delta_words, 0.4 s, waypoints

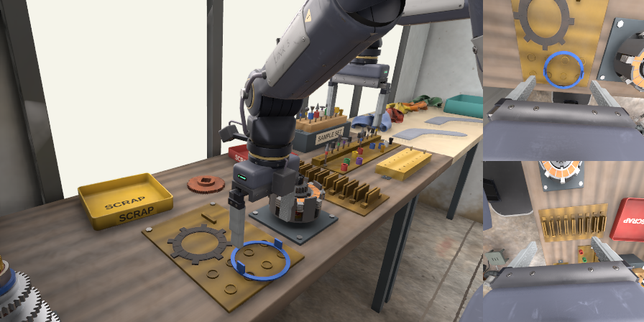R 273 162 732, 0 100 0, -69 0 72, 110. L 48 296 453, -1 100 0, 72 0 69, 110. Base. Camera 377, 1 37 93, 100 -4 0

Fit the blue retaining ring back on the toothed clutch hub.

R left 1 near 1 L down 50 near 1 tipaway 0 B500500500
